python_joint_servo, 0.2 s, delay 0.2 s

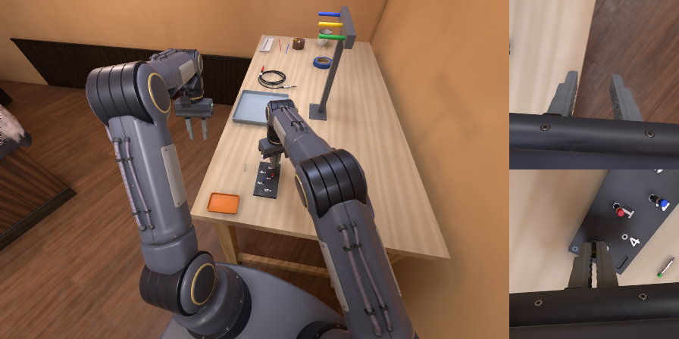R joints -51 74 -30 48 14 74 165, 518 171 36, 0 0 -100, -74 67 0, 5. L joints 9 30 -19 69 -9 89 -2, 449 427 133, -25 -10 -96, -37 93 0, 36. Torso joints 419. Camera 42 34 626, 56 26 -79, 41 -91 0
right.servo_j([-0.891, 1.287, -0.522, 0.842, 0.238, 1.292, 2.884])
right.gripper.move(0.005)
left.servo_j([0.161, 0.524, -0.338, 1.200, -0.164, 1.562, -0.029])
left.gripper.move(0.036)
torso.move(0.419)

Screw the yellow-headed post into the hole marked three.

right.servo_j([-0.891, 1.289, -0.524, 0.839, 0.241, 1.297, 2.905])
right.gripper.move(0.016)
